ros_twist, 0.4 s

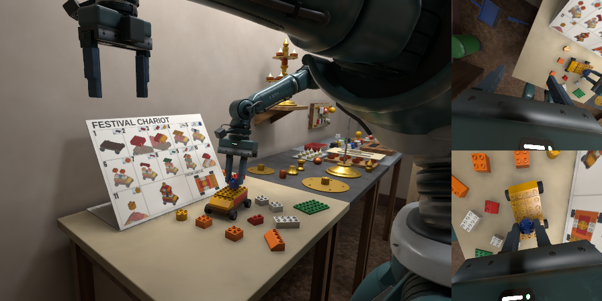R 450 -34 93, -4 17 -98, 98 20 0, 30. L 423 332 344, 1 0 -100, 19 -98 0, 88. Base. Camera -24 586 346, 62 -76 -21, -77 -64 3

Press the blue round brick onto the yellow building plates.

right_twist: {linear: {x: 0.010, y: 0.011, z: -0.003}, angular: {x: 0.00, y: 0.00, z: 0.00}}
right_gripper: {position: 0.000}
left_twist: {linear: {x: 0.000, y: 0.000, z: 0.000}, angular: {x: 0.00, y: 0.00, z: 0.00}}
left_gripper: {position: 0.088}
cmd_vel: {linear: {x: 0.000, y: 0.000}, angular: {z: 0.000}}
